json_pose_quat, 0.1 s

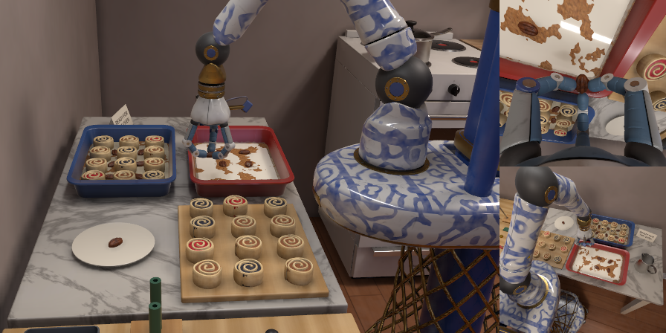R 437 -152 86, 1 0 -100, 23 97 0, 18, tips 0 -19 133, 15 8 132, -13 8 132. Base. Camera 539 1087 631, -14 -90 -41, -99 13 5
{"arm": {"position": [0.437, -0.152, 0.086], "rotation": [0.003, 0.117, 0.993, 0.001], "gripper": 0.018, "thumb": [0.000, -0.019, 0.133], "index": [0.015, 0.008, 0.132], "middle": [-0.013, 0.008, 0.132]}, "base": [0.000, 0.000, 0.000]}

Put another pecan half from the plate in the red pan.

{"arm": {"position": [0.407, -0.181, 0.078], "rotation": [-0.001, 0.117, 0.993, 0.000], "gripper": 0.003, "thumb": [0.000, -0.016, 0.131], "index": [0.013, 0.005, 0.130], "middle": [-0.012, 0.007, 0.132]}}
